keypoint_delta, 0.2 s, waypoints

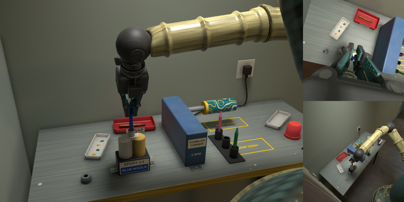R -66 397 796, -10 91 40, 97 0 24, 10. Camera 613, 0 43 90, 100 1 0

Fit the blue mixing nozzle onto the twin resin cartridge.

R500500500505500502496500499
